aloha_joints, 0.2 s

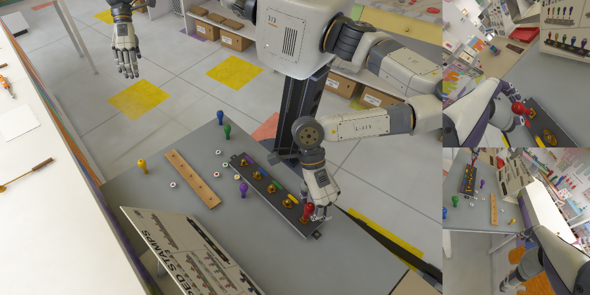R joints -39 117 42 97 129 -55 -32, 540 -319 1112, 0 0 -100, 65 76 0, 96, tips 15 -12 123, 21 106 124, 4 106 125, -13 107 122, -28 104 102. L joints 103 67 -113 114 57 -94 118, 503 408 962, 1 -1 -100, -35 -94 0, 33, tips 15 -23 124, 24 -71 125, 6 -71 125, -10 -40 66, -22 -39 60. Torso joints 696. Base. Camera 885 500 1638, -42 -48 -77, -71 70 -5
[1.806, 1.165, -1.978, 1.994, 0.999, -1.647, 2.063, 0.34, 0.015, -0.023, 0.124, 0.024, -0.071, 0.125, 0.006, -0.071, 0.125, -0.010, -0.040, 0.066, -0.022, -0.039, 0.060, -0.674, 2.038, 0.727, 1.698, 2.250, -0.953, -0.557, 1.00, 0.015, -0.012, 0.123, 0.021, 0.106, 0.124, 0.004, 0.106, 0.125, -0.013, 0.107, 0.122, -0.028, 0.104, 0.102, 0.696, 0.000, 0.000, 0.000]

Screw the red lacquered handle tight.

[1.783, 1.014, -1.961, 1.804, 1.235, -1.854, 2.466, 0.35, 0.015, -0.023, 0.124, 0.024, -0.071, 0.125, 0.006, -0.072, 0.125, -0.009, -0.040, 0.065, -0.022, -0.040, 0.059, -0.672, 2.038, 0.728, 1.698, 2.251, -0.954, -0.556, 1.00, 0.015, -0.012, 0.123, 0.021, 0.106, 0.124, 0.004, 0.106, 0.125, -0.013, 0.107, 0.122, -0.028, 0.104, 0.102, 0.695, 0.000, 0.000, 0.000]
